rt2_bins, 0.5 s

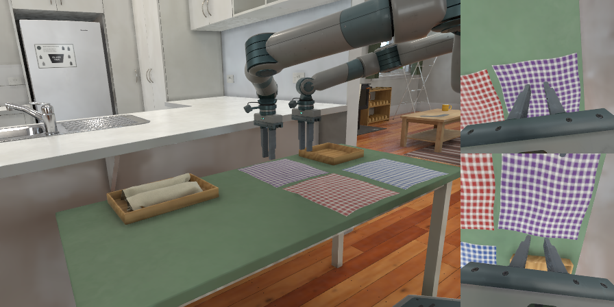R 679 43 81, -1 0 -100, 100 -5 -1, 34. L 688 241 81, 0 0 -100, 100 -5 0, 34. Base. Camera -260 1013 413, 82 -51 -25, -54 -84 -5

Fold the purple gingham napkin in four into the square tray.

0 129 141 98 128 128 128 187 128 143 98 128 128 128 187 128 128 128
